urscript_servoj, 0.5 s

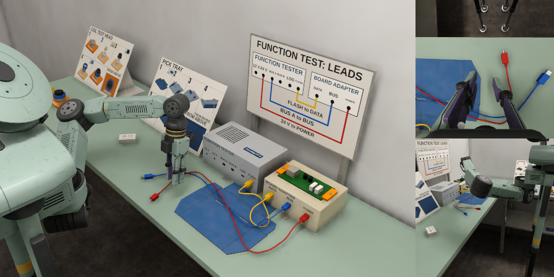R joints -61 105 70 116 55 101 -62, 586 -23 96, -18 -10 -98, -3 100 -9, 31. Torso joints 584. Base. Camera -49 -868 909, 58 62 -53, 73 -68 0
servoj([-1.0683, 1.8395, 1.2288, 2.0160, 0.9667, 1.7542, -1.0846])
rq_move(189)
set_torso([0.584])
set_base([0.000, 0.000, 0.0000])

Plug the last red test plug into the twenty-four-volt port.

servoj([-1.1785, 1.8149, 1.3491, 2.0163, 0.9170, 1.8019, -1.1770])
